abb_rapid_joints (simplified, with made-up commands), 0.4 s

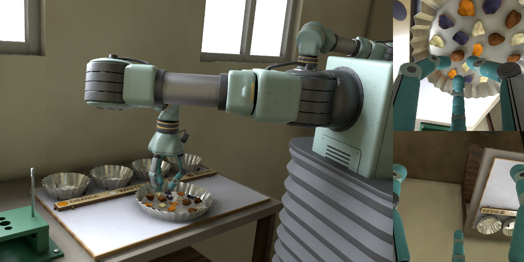R joints 103 23 -84 104 -117 121 132, 448 -64 259, 0 0 -100, 0 100 0, 142, tips 0 -82 147, 71 41 147, -71 41 147. L joints 89 74 -102 119 -125 93 -92, 387 380 68, 0 0 -100, -35 -94 0, 26, tips 0 21 147, 18 -10 147, -18 -10 146. Torso joints 347. Base. Camera -560 646 468, 91 -33 -24, -32 -94 9
T_ROB_R: MoveAbsJ [102.8,22.8,-84.1,104.0,-117.1,120.5,131.6], v10, fine, tool0;
T_ROB_R: g_MoveTo 142.1;
T_ROB_R: Set_thumb [0.0,-81.8,146.7];
T_ROB_R: Set_index [70.7,40.8,146.7];
T_ROB_R: Set_middle [-70.7,40.8,146.7];
T_ROB_L: MoveAbsJ [88.5,73.5,-101.9,119.0,-124.8,93.4,-92.4], v10, fine, tool0;
T_ROB_L: g_MoveTo 26.2;
T_ROB_L: Set_thumb [0.0,21.4,146.9];
T_ROB_L: Set_index [17.9,-10.4,146.6];
T_ROB_L: Set_middle [-18.4,-10.5,146.3];
Set_torso [347.1];
Set_base [0.0,0.0,0.0];

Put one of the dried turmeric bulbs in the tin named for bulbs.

T_ROB_L: MoveAbsJ [82.8,72.3,-102.8,117.1,-126.6,86.9,-89.4], v100, fine, tool0;
T_ROB_L: g_MoveTo 28.3;
T_ROB_L: Set_thumb [0.0,22.3,146.9];
T_ROB_L: Set_index [18.8,-10.8,146.6];
T_ROB_L: Set_middle [-19.6,-11.4,146.3];
Set_base [0.0,0.1,0.0];
